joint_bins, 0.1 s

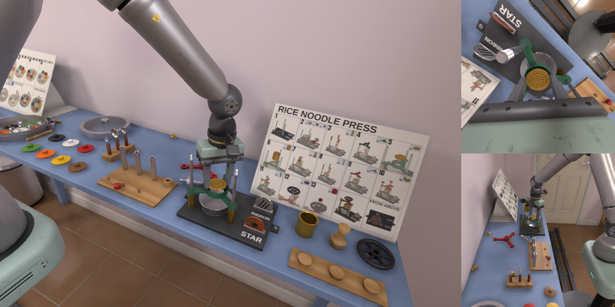R joints 39 28 -2 108 1 44 92, 408 -316 105, -1 1 -100, -72 69 1, 50. Torso joints 517. Base. Camera -41 -518 490, 80 31 -51, 41 -91 9

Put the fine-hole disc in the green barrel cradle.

128 129 128 128 128 127 128 92 128 128 128 128
